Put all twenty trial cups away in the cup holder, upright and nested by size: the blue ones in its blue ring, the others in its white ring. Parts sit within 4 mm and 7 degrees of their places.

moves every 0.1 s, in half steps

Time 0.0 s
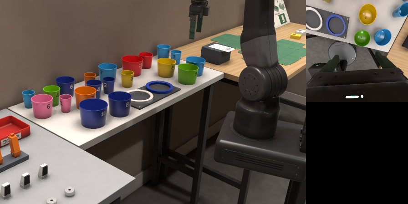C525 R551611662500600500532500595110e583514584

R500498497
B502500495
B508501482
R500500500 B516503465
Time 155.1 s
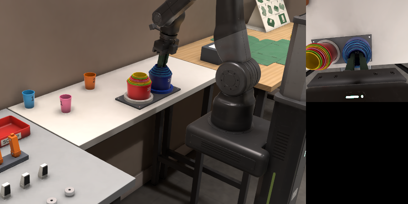C525 R517644643488599509561500579012e558514589

R501478499
R499456499
R493442499
R483442498
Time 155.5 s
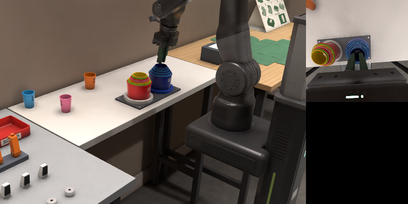C525 R516634643487599510561500579012e563512585

R459462495
R432482494
R413496494
R403502493
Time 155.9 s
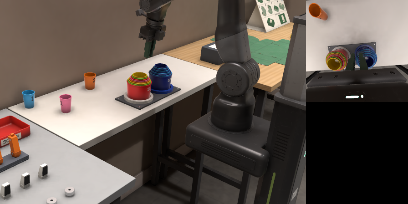C525 R500630642488599510561500579012e559513585

R399504492
R399506492
R399508492
R399510492
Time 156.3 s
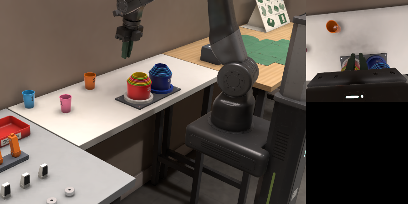C525 R478632640488599509561500579012e545517589

R401514493
R403518493
R405524491
R409532493
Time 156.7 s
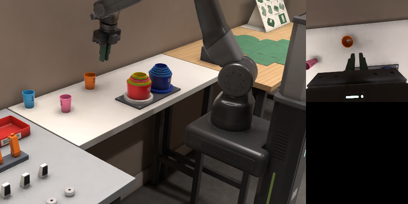C525 R456637639488599510561500579012e529525591

R425542493
R443548494
R467544497
R486536498
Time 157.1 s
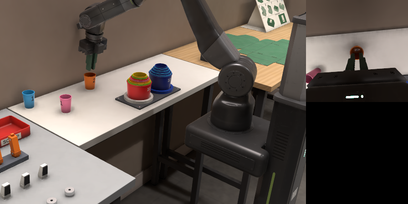C525 R445647638488599509561500579012e517533593

R497520500
hold
R503498500
hold
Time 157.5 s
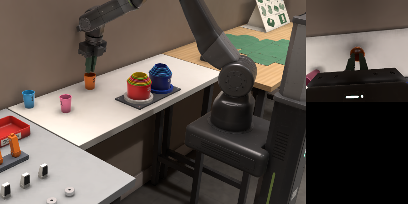C525 R445649638488599510561500579012e515535594

hold
hold
R503498500
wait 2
R503516500
R504532501
R503536500
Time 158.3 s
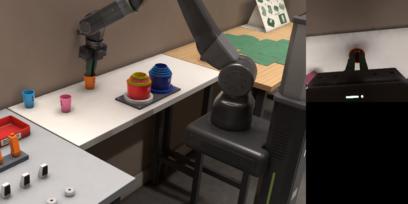C525 R445653638488599509561500579012e514536594

R501528501
R503516500
hold
hold
hold
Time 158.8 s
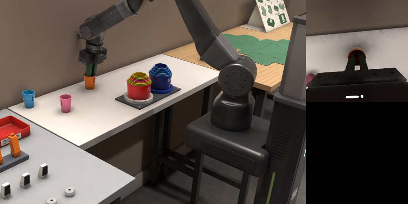C525 R445656638488599509561500579012e512538595

R501498499500500500509
hold
hold
hold
R503496500
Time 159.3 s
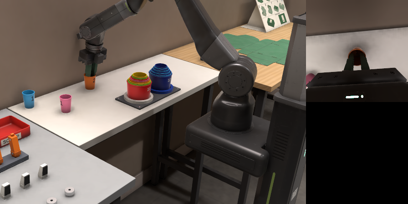C525 R445656638488599509561500579018e512538595

R504478501
R507456498
R517436494
R531426487
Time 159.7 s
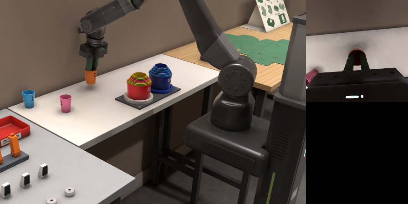C525 R447648637488599510561500579018e517533593

R549424480
R563430473
R575442468
R582454467
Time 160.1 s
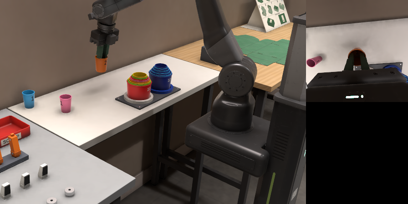C525 R459633632487599510561500579018e532522587

R588466464
R589474462
R592480462
R592486462
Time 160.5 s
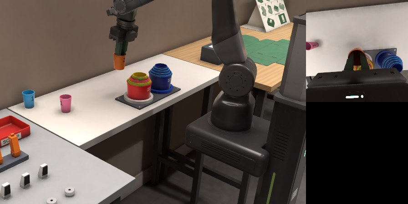C525 R478627624487599510561500579018e551514581

R583492465
R572494469
R556498475
R539498484
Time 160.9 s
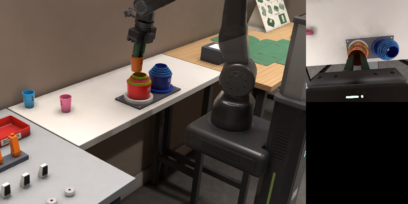C525 R494626617487599510561500579018e565511576

R520500494
hold
hold
hold
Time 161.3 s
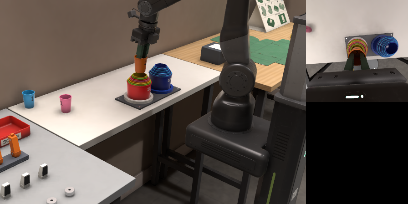C525 R497626616488599510561500579018e567511575

hold
hold
R501512499
R501528499
R500538500
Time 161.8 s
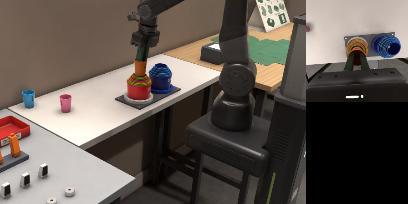C525 R497630616488599509561500579018e565511576

R500542500
R501546501
R501548501
R500540500
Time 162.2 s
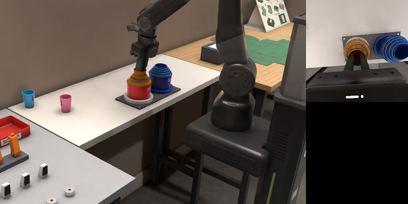C525 R496640616488599509561500579018e557513578

R501530499
R501516499
hold
hold
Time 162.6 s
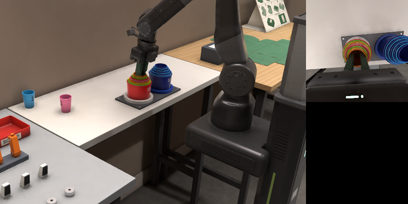C525 R497643616488599510561500579018e553514579

R501500501500500500497
hold
hold
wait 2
R501498499500500500497
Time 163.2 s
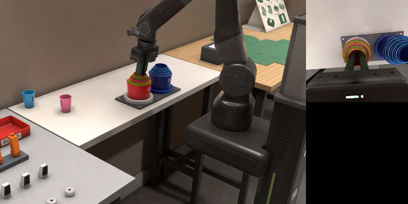C525 R497643616488599509561500579015e553514579

hold
R501500499500500500497
R500500500
R501500501500500500497
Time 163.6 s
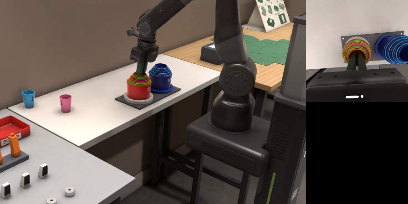C525 R496643616488599509561500579007e553514579

hold
hold
R500494500
R501478499
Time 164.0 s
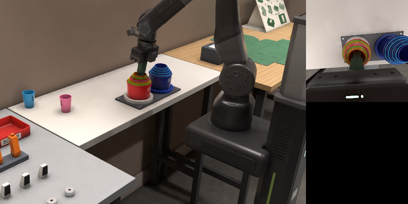C525 R497643616488599509561500579000e553514579

R500458497
R491444495
R478442488
R454460476
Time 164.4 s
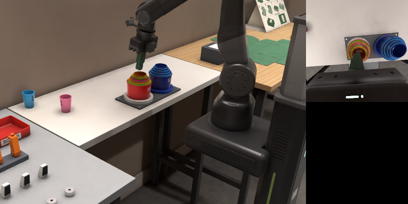C525 R494632614488599510561500579000e561512576

R430482463
R417496457500500500500
R413500453
R412500451
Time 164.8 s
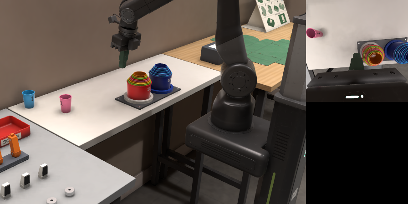C525 R477630606488599510561499579000e551514575

R410502453
R412504454
R412508454
R413514453
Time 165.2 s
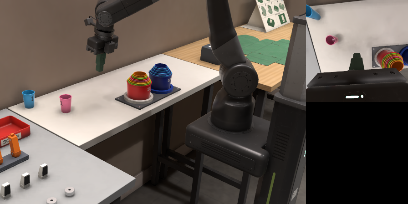C525 R457631595488599510561499579000e537519572

R413520453
R416528455
R422536458
R438548467
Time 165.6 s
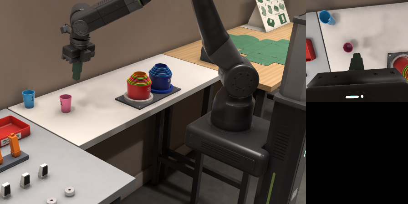C525 R438638586488599510561499579000e521528568

R457554476
R477548487
R491536495
R499518499
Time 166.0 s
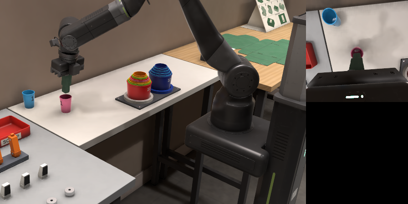C525 R431648582488599510561500579000e512534566

hold
hold
hold
hold
R504514501
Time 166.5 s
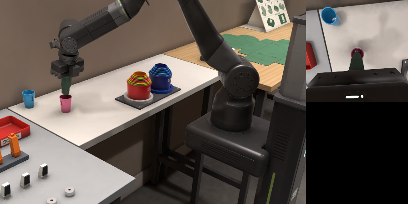C525 R431649582488599510561500579000e511535566

R504530501
R504532501
R503526500
R503514500
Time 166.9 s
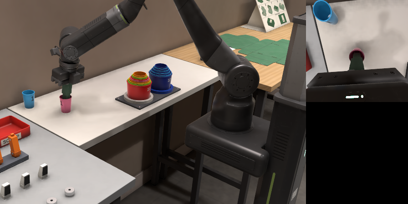C525 R432656582488599510561500579000e508537566

hold
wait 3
R501498501500500500515
hold
hold
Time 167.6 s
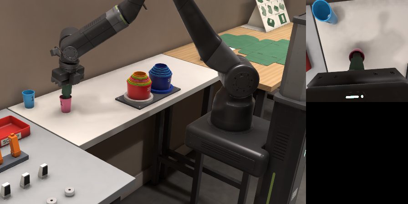C525 R432656582488599510561500579000e508538566

hold
hold
hold
R504486501
R507466501
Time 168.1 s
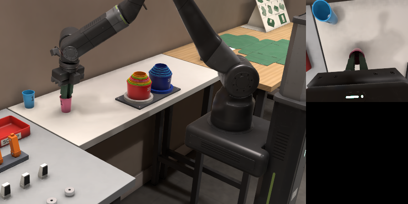C525 R432655582488599510561500579012e508537566

R516442506
R528426514
R546422524
R565428533
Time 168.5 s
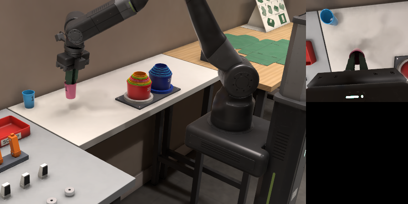C525 R437641585488599510561500579012e519529568

R577440541
R583452543
R588462546
R593470547
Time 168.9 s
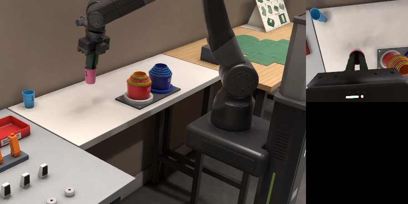C525 R455630594487599510561500579012e536519572

R594476548
R593482550
R593486550
R594490548
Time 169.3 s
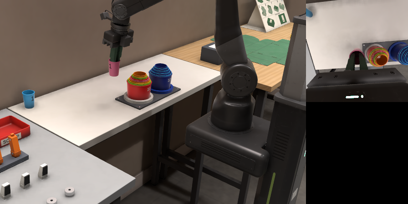C525 R475626605487599509561500579012e553513575

R591492546
R581494542
R565496535
R549498526
